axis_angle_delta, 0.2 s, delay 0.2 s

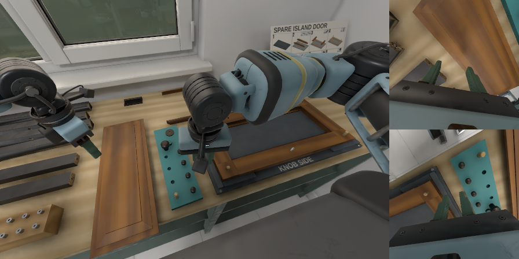R 394 -105 79, 1 -1 -100, 20 98 -1, 26. L 521 196 92, 0 0 -100, -78 -63 0, 60. Base. Head -17 49. Camera 204 -23 441, 63 -19 -75, -29 -96 0

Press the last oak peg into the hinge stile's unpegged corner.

right position: -4.5 7.9 -1.0; rotation: 0.04 0.02 1.00 9.8
left position: 0.0 0.0 -0.1; rotation: 0.39 0.92 0.02 0.2
base: 0.0 0.0 0.0
head: 0.1 0.0
